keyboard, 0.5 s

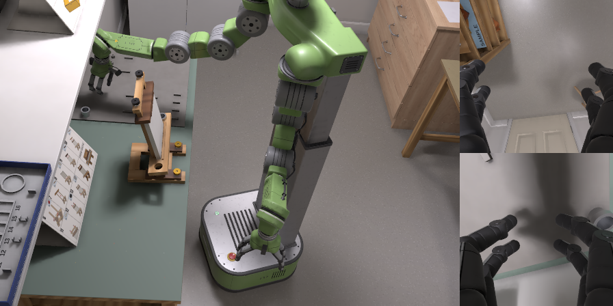R -403 1490 1615, -11 99 5, -36 0 -93, 45, tips 18 -31 147, 18 31 147, -18 30 147, -18 -31 147. L 240 1430 799, 0 100 0, 98 0 -18, 124, tips 19 71 146, 18 -70 147, -18 -70 147, -18 70 147. Base. Camera 1579, 7 76 65, 100 -10 0

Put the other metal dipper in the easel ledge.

B -2 1 7.9
